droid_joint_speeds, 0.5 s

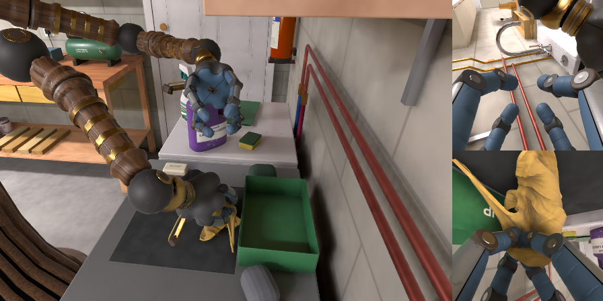R joints -45 80 115 70 145 77 22, 857 108 96, 30 72 -62, -45 68 58, 7, tips 0 -25 185, 6 -13 177, -9 1 172, -14 -9 182. L joints 50 70 -85 88 127 -36 -23, 853 73 345, 37 -89 -27, -65 -4 -76, 45, tips 0 32 179, 31 0 178, 0 -32 179, -32 0 179. Torso joints 435. Base. Camera 1007 -457 610, -21 82 -52, 97 25 0

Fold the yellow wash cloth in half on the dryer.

[0.00, -0.04, 0.02, -0.08, 0.02, -0.07, 0.01, 1.00, 0.000, 0.000, 0.000, 0.000, 0.000, 0.000, 0.000, 0.000, 0.000, 0.000, 0.000, 0.000, 0.00, 0.00, 0.00, 0.00, 0.00, 0.00, 0.00, 0.77, 0.000, 0.000, 0.000, 0.000, 0.000, 0.000, 0.000, 0.000, 0.000, 0.000, 0.000, 0.000, 0.000, 0.000, 0.000, -0.002]
